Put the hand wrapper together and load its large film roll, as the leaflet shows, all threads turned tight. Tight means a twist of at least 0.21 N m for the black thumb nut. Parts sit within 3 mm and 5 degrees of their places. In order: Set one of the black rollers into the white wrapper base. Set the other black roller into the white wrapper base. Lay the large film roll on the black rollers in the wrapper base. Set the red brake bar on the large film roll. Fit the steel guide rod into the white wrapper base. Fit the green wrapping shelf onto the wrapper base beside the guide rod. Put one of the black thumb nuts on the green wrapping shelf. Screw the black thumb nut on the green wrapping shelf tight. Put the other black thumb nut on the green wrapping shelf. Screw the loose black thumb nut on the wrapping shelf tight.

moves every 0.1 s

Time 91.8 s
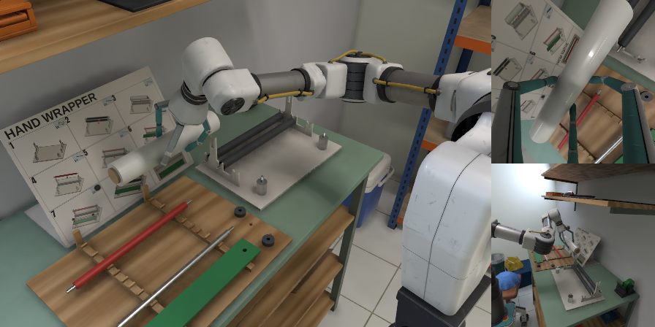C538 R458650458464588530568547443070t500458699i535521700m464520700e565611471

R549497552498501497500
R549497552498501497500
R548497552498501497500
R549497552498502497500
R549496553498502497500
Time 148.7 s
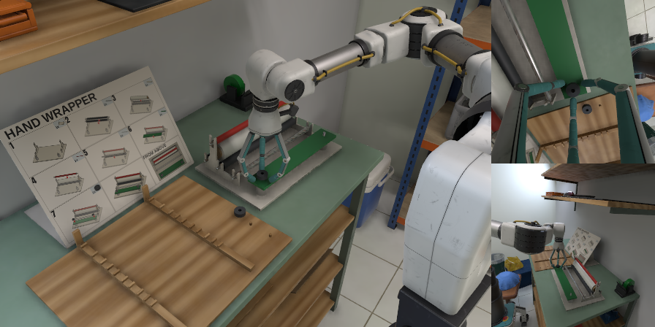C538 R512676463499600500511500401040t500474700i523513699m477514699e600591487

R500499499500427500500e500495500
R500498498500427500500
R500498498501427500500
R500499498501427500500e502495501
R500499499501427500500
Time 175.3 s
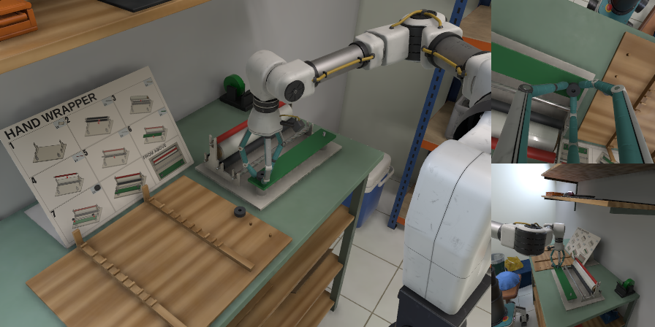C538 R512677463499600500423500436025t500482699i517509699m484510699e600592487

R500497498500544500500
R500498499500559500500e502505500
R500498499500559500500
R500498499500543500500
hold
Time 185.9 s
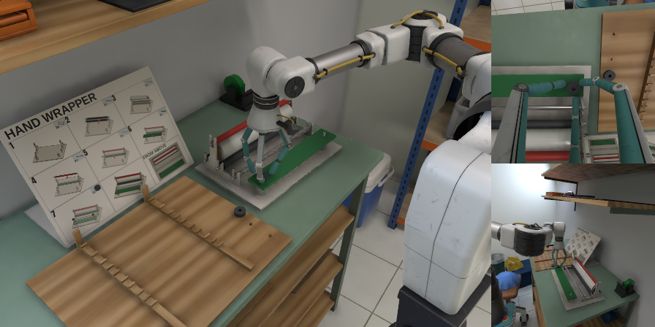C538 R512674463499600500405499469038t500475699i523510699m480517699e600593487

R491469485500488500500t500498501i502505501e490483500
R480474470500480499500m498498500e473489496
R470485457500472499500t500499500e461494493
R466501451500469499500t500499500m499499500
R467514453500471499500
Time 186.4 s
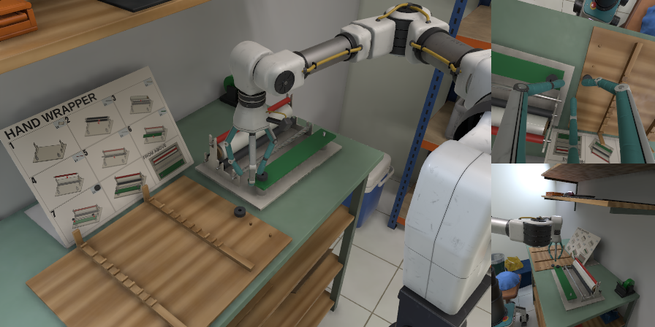C538 R502668450500600500419500441041t500473699i524513699m477514700e589588485

R477525465500479500500
R486529478500487500500
R494524490
R498515495
hold
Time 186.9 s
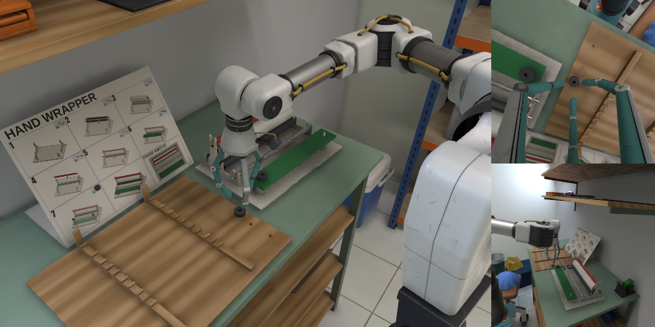C538 R498677443501600500429500430041t500473699i524513699m477514700e580594482

hold
R500500499
hold
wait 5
R499512498501499500500
R499524497
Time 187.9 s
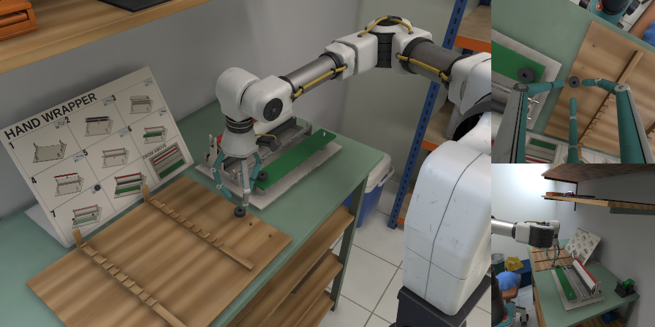C538 R498678443500600500429500430041t500473699i524513699m477514700e580595482

R499531496
R500529497500499501500e500514498
R500521498
R500513498
hold
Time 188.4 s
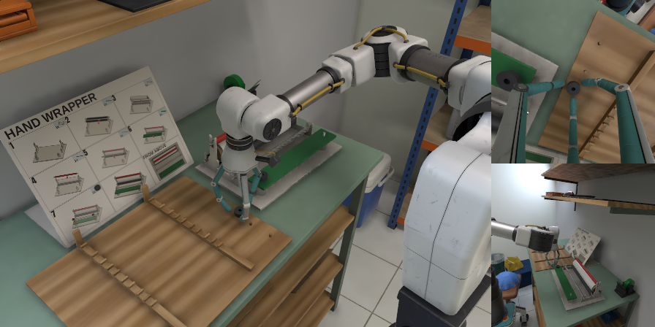C538 R497688443500600500430500429041t500473699i524513699m477514700e579600481

hold
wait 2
Rt500502500i497499500m503498500
Rt500505500i496498500m505497500
Ri496498500
Rt500505500i496498500m505497500
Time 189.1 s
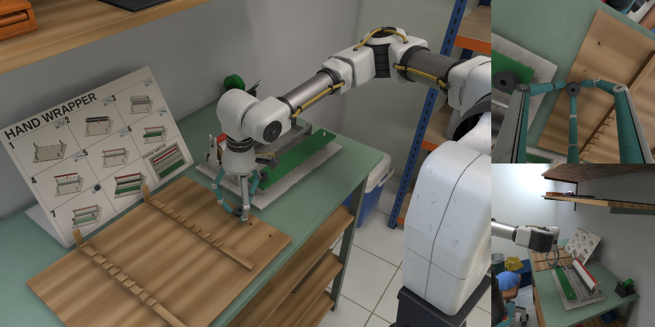C538 R497689443500600500430500429032t500478699i520512699m481511700e579600481

Rt500504500i496498500m505497500
Rt500504500i496498500m505497500
Rt500501500i498499500m502499499
Rt500508497i489493496m511493495
Rt500516494i479488492m521488491
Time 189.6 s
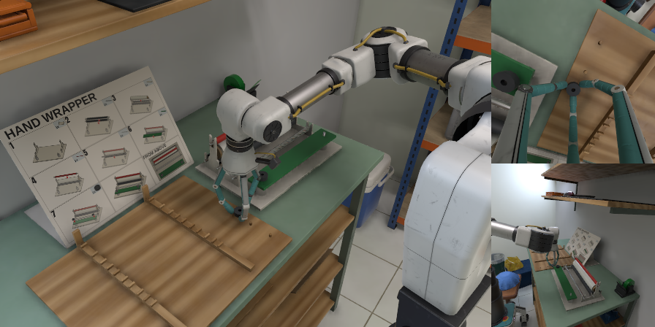C538 R497689443500600500430500429026t500480699i518510700m485509699e579600481

Rt500521492i474485488m526485488
R500498499t500519493
R500492499501499500500t500518494i475484489
R500484499501498500500
R501473499500495500500
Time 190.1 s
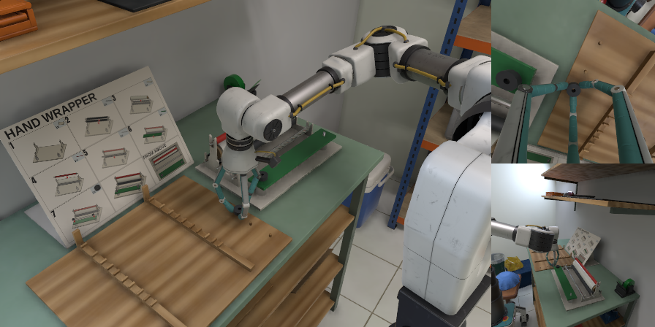C538 R497687443499600501431500428023t500482698i516510699m485509699e579599481

R503465501500492499500
R509457508500486499500
R516453517500479499500
R527460529500470500500
R535471540500463500500
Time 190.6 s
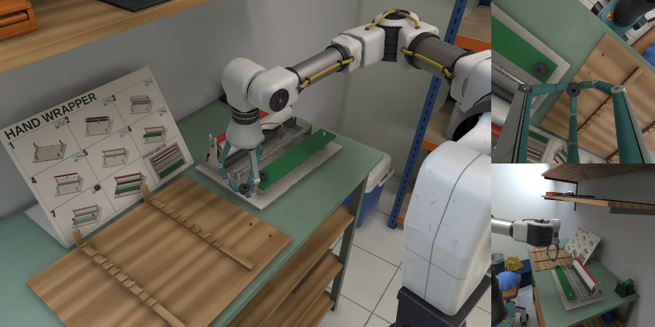C538 R501672448500600500448500415023t500482698i516510699m485509699e585590484

R542483547500459499500e554485512
R544491550500457499500
R545495551500457499500
R546498551500457499500
R546499551500457499500
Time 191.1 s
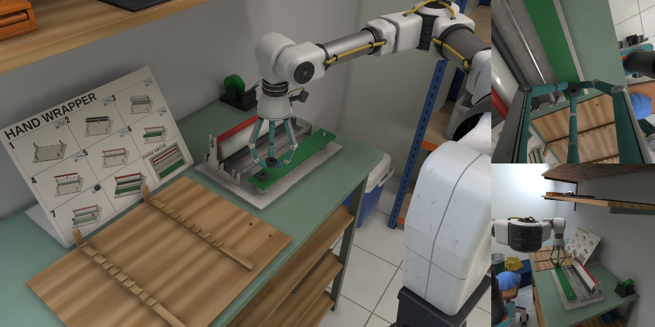C538 R519668468500600500503500400023t500482698i516510699m485509699e608587488

R546499551501456499500e555496499
R546498551501456500500e553497496
R546498551501456500500e551497494
R546498552500457499500e547498493
R546499552501457499500e543498492
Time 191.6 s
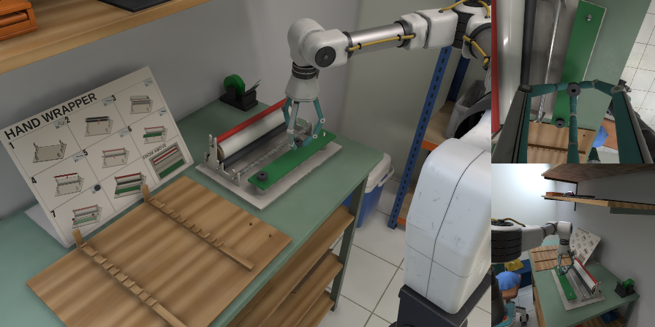C538 R537668489500600500559500419023t500482698i516510699m485509699e628585487

R545499551501457499500
R544497550501459500500m526486489
R541498545500466499500
R536499539500475499500
R527505529501485499500
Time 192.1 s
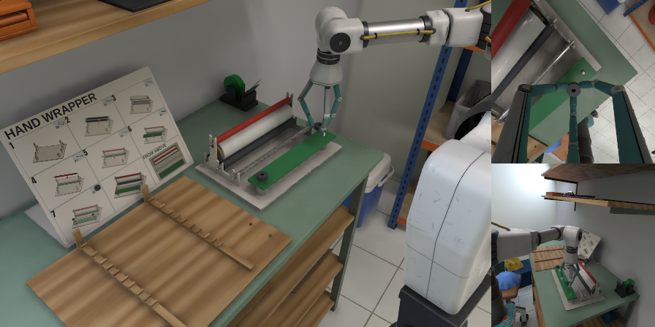C538 R554668509501600500591500458023t500482698i517510699m485509699e642585483

R518510519501492500500
R510511510
R504508504
hold
hold
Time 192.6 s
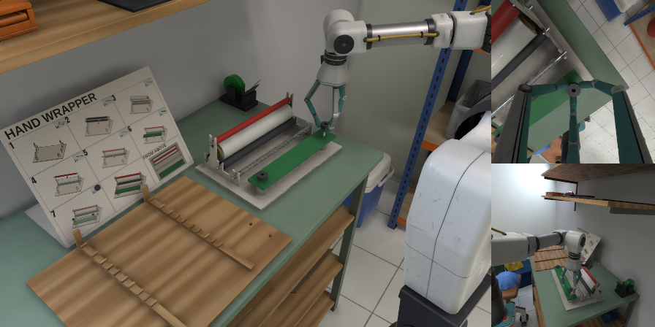C538 R559671515501600501594500465023t500482698i517510699m485509699e644587482

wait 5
R500498498
hold
hold
R499502498499500500500
R499506499499500501500
R499508499
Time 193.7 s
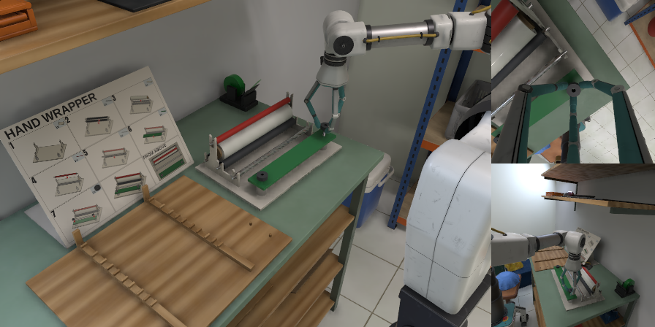C538 R559672514500600500594500465023t500482698i517510699m485509699e644587483

R499507499
R500505498
R500504498
R500504498
R500504498500501500500
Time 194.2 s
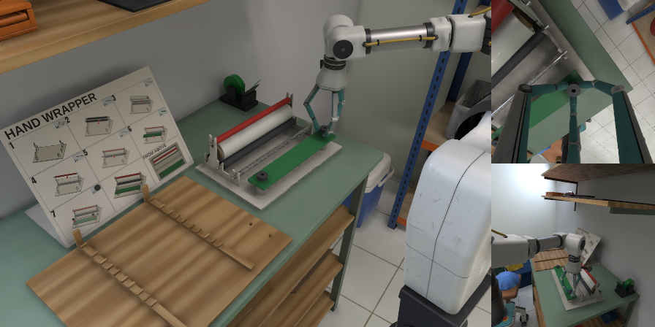C538 R558675514500600500594500465023t500483698i517510699m485509699e644588483

R500504498500505500500
R499501499500512500500
R499499498500530500500e500499500
R499499498500549500500
R500499498500563500500t500517495i473486489
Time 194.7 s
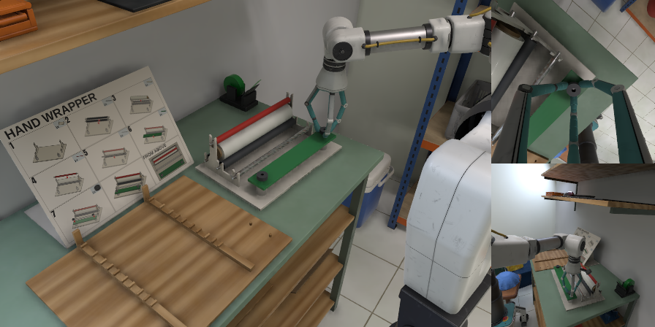C538 R558676514500600500581500441023t500482698i518509699m486510699e644588483

R500499498500569500500e500501500
R500499498500572500500
R500499498500573500500
R500499498500573500500e500501500
R500499498499573500500m524485490
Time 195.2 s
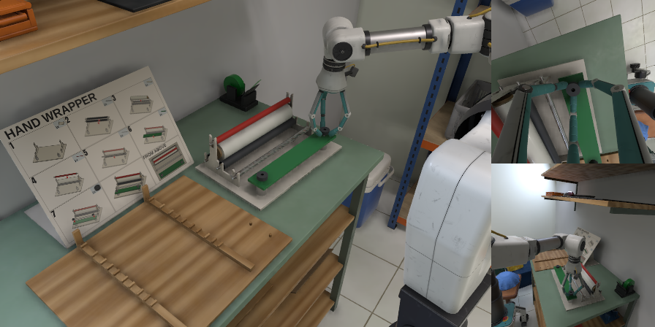C538 R558676515500600500497500400023t500481699i517509699m486509699e644588483

R500499498499573500500
R500499498499573500500e500500500
R500500497500573500500
R500500497500573499500
R500500497500573500500
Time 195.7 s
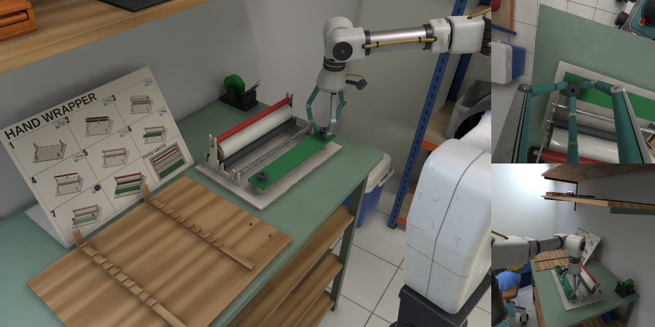C538 R558676515500600500414500449023t500481699i516509699m485508699e644589483

R500499497499573500500t500519494i476487490m526487489e500501500
R500499497499573500500
R499500497499573500500
R499500497500573500500
R499500496500572500500i477485490e500501500
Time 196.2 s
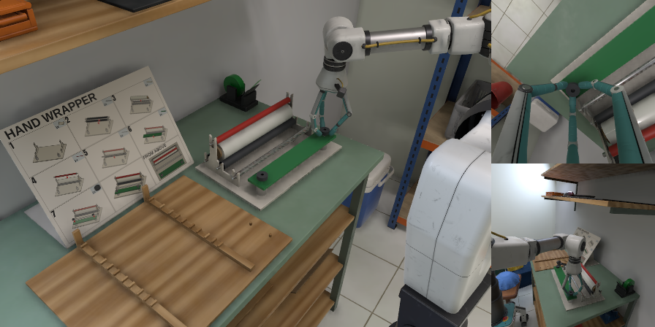C538 R559676515500600500411500546023t500481699i515510699m484508699e644589483

R499499496500572500500e500500500
R499499497499573500500e500500500
R499500497499573500500
R498500497499573500500
R498500497500573500500e500502500
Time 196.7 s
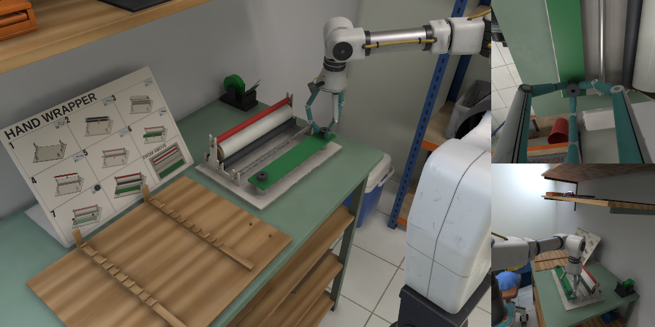C538 R559676515500600500491500600023t500482699i516510699m485509699e644589483

R498499497500573500500
R498499497500573500500
R498499497500572500500e500501500
R498500497500572500500t500517494i476484489
R498500498500569500500
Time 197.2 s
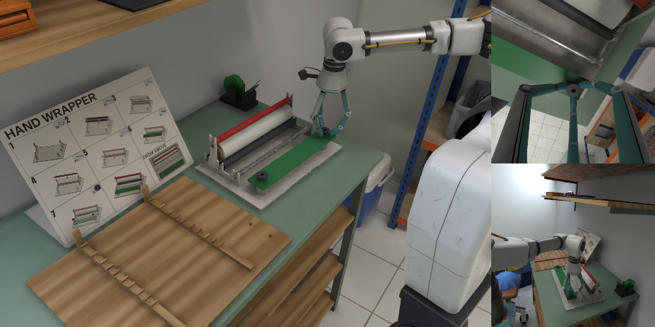C538 R559676514500600500579500562023t500483698i516510699m485509699e644590483

R499499498500551500500
R499499498
hold
hold
hold
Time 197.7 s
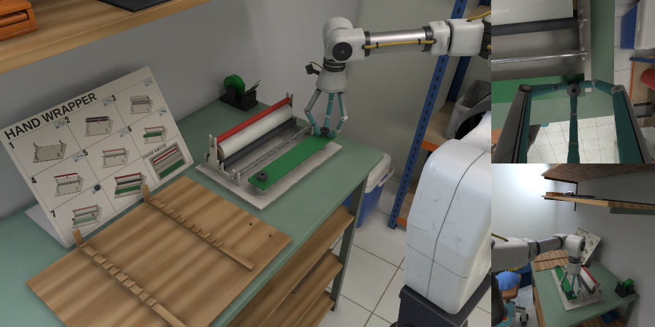C538 R559676514500600500598500522023t500483698i517510699m486510699e644590482

hold
R499499499500495500500t500508497i486492495m513492495
R500498499500488500500t500499500i500500501m500500501
R500498499500469501500i501500500m499501500e501497500
R500498499500451501500t500499500i502500500m499501500
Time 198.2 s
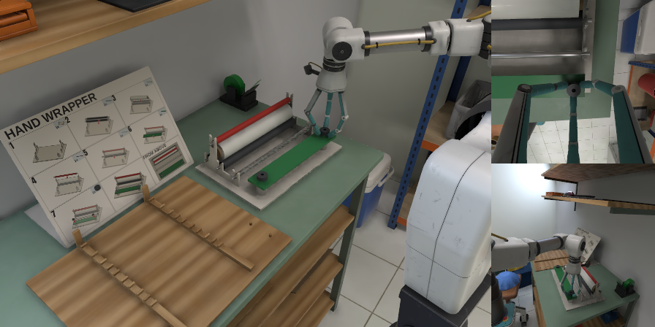C538 R559676514500600499594500533027t500481698i518511700m484510700e644590483

R500499499500437501500t500498500i502500499m499501499
R500499499500431500500t500497500i502500500m499502500
R500498499501428500500t500495500i504502500m495504499e500498500
R500498499501428500500t500495501m495503500
R500498499500427500500i502501500m496501500
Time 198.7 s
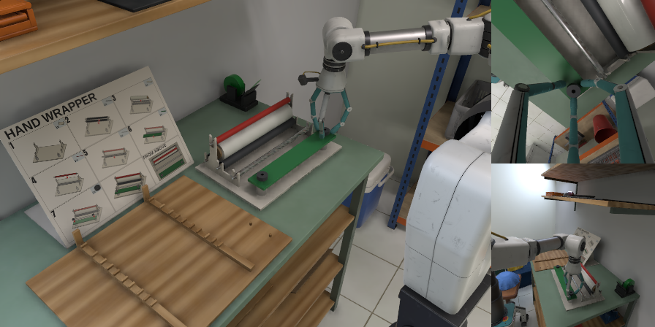C538 R558676515500600500531500595038t500476699i523513699m479514699e644589483

R500499498500427500500t500498501
R500499498500427500500e500500500
R500499498500427500500
R500498499500427500500
R500499499500427500500e500499500
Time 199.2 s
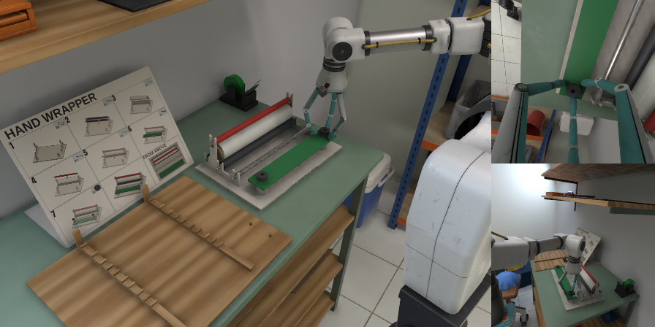C538 R559676514500600500436500577040t500474700i523513699m477513699e644589483

R500499499500428500500
R500498498500428501500
R500498498500427500500e501497500
R500499498500427500500
R500499499500427500500
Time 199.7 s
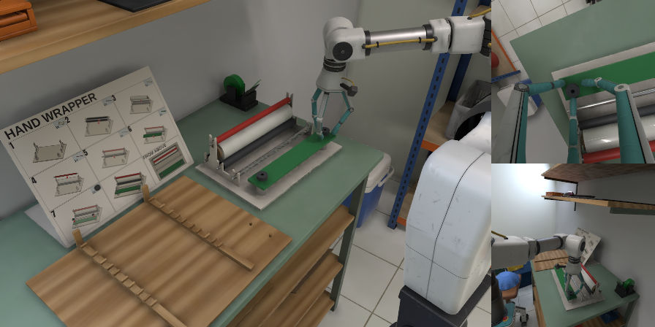C538 R559676514500600500401500488040t500474700i523513699m477513699e644589483

R499498499500427500500
R500498499500427500500
R500499498500427501500e500497500
R500499498500427501500
R500498498501428501500
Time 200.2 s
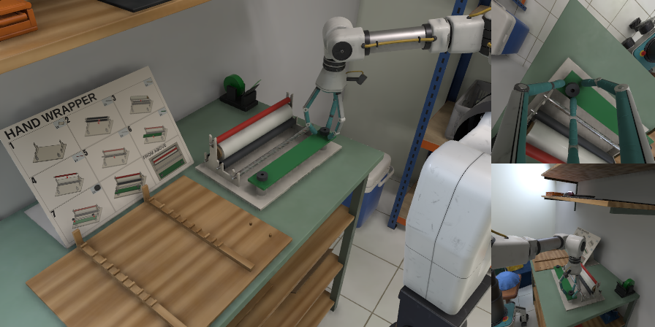C538 R559676515500600499457499410040t500474700i523513699m477513699e644588483

R500499498501428500500
R500498499501427500500
R500499499500427500500e500499500
R500499499500427500500
R500499499500427500500
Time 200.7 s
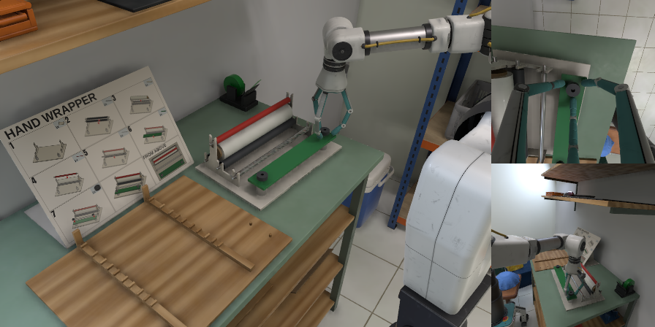C538 R559676515500600499553499415040t500474700i523513699m477513699e644588483

R500498498500431501500
R500498498500450501500
R500498498500471500500
hold
hold
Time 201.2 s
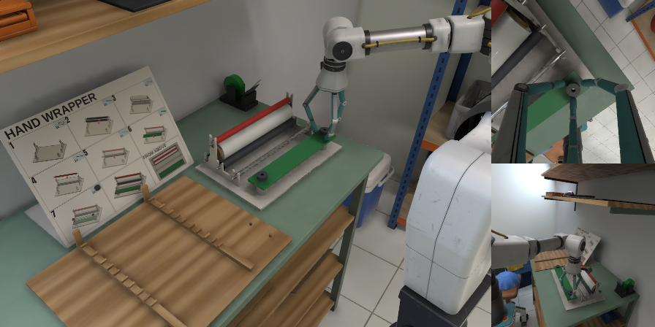C538 R559676514500600499593500464040t500474700i523513699m477513699e644588483

hold
hold
hold
Rt500505500i496498500m504497500
R500499499500501500500
R500499499500502500500t500505500i496498500m504497500
